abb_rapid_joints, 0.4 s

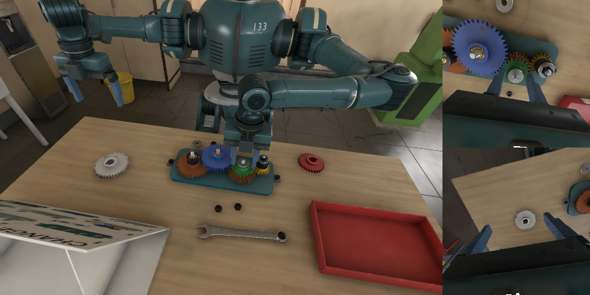R joints 99 76 -79 116 -79 108 -138, 366 -347 182, 0 0 -100, -1 100 0, 110. L joints 90 27 -90 104 -90 90 -103, 419 65 70, 0 1 -100, 1 100 1, 44. Torso joints 353. Base. Camera 822 56 502, -71 -10 -69, -16 99 3
T_ROB_R: MoveAbsJ [99.4,75.7,-78.6,116.3,-78.5,107.6,-137.9], vmax, fine, tool0;
T_ROB_R: g_MoveTo 110.0;
T_ROB_L: MoveAbsJ [89.8,27.1,-89.8,104.4,-89.9,90.5,-103.1], vmax, fine, tool0;
T_ROB_L: g_MoveTo 44.4;
Set_torso [352.5];
Set_base [0.0,0.0,0.0];

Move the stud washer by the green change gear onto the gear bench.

T_ROB_L: MoveAbsJ [89.9,27.0,-89.8,104.6,-89.9,90.5,-102.9], vmax, fine, tool0;
T_ROB_L: g_MoveTo 24.4;
Set_base [-0.2,0.1,0.0];
